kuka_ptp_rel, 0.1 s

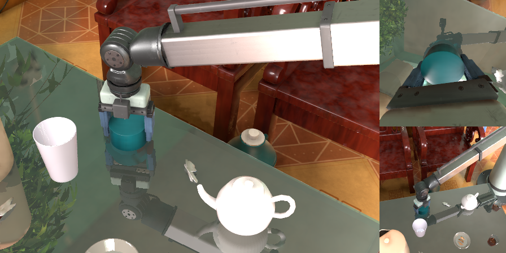R joints 72 73 254 256 0 -73 -100, 340 -919 481, 0 0 -100, -46 89 0, 84. Camera 899 -381 1225, -60 -40 -69, -58 81 3

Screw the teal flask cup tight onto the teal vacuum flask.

PTP_REL {A1 0.07, A2 0.51, A3 -1.9, A4 -1.9, A5 0.00, A6 -0.52, A7 -0.07}
GRIP(75.0)
